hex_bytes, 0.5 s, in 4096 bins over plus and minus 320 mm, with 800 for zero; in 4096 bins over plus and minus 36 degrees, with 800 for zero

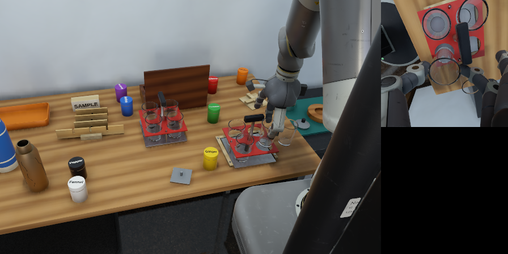R 271 617 771, -3 100 5, 6 -5 100, 48, tips 0 -37 176, 30 98 175, 0 35 178, -30 97 175. Base. Camera 761, 3 64 77, 100 -4 0

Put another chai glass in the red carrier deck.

8038018A38257CE7FCC7D8008008008008097F8800806806800808801800800800
